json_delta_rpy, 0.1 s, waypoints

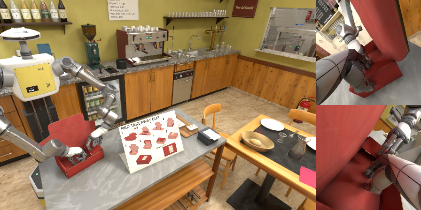R 623 -23 819, 0 1 -100, 1 100 1, 21, tips 16 32 134, 26 70 135, 7 70 135, -11 43 72. L 622 104 868, 0 -20 -98, 0 98 -20, 48, tips 13 -19 134, 26 -83 135, 6 -84 136, -11 -43 71. Base. Camera 1555 -307 1723, -58 65 -49, 73 68 3

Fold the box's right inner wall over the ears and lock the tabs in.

{"right": {"position": {"x": -1.5, "y": 1.2, "z": -9.0}, "rotation": {"roll": 0.8, "pitch": -0.1, "yaw": 0.1}, "grip": 0.17, "thumb": {"thumb_x": 1.0, "thumb_y": 3.0, "thumb_z": 0.0}, "index": {"index_x": 0.0, "index_y": 0.1, "index_z": 0.0}, "middle": {"middle_x": -0.1, "middle_y": -0.3, "middle_z": -0.5}, "ring": {"ring_x": 0.0, "ring_y": 0.0, "ring_z": 0.1}}, "left": {"position": {"x": 0.7, "y": -1.3, "z": -9.3}, "rotation": {"roll": 9.0, "pitch": 0.0, "yaw": 0.0}, "thumb": {"thumb_x": -0.1, "thumb_y": -0.2, "thumb_z": 0.2}, "index": {"index_x": 0.1, "index_y": -0.5, "index_z": -0.6}, "middle": {"middle_x": 0.1, "middle_y": 0.6, "middle_z": -0.2}, "ring": {"ring_x": 0.0, "ring_y": 0.0, "ring_z": 0.7}}}
